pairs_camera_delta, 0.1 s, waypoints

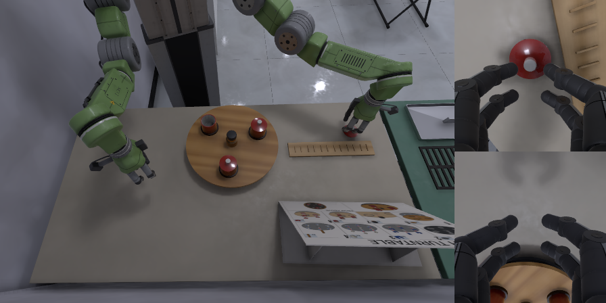R -259 55 677, 3 43 90, -51 -77 39, 26, tips 18 -21 147, 18 21 147, -18 21 147, -18 -21 147. L 472 -103 840, 3 42 91, -33 86 -39, 28, tips 19 22 147, 18 -22 147, -18 -22 147, -18 22 147. Base. Camera 774, -3 -43 -90

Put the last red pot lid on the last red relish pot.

R: position x=+0 y=+0 z=+0 rotation rx=-0.2 ry=+0.0 rz=+0.2 grip=-1 thumb thumb_x=+0 thumb_y=+1 thumb_z=+0 index index_x=+0 index_y=+0 index_z=+0 middle middle_x=+0 middle_y=-1 middle_z=+0 ring ring_x=+0 ring_y=+1 ring_z=+0 | L: position x=+0 y=+6 z=+13 rotation rx=-0.6 ry=+0.4 rz=+0.0 grip=+1 thumb thumb_x=+0 thumb_y=+0 thumb_z=+0 index index_x=+0 index_y=+0 index_z=+0 middle middle_x=+0 middle_y=+0 middle_z=+0 ring ring_x=+0 ring_y=+0 ring_z=+0 | base forward=+0 left=+0 turn_left=+0.0
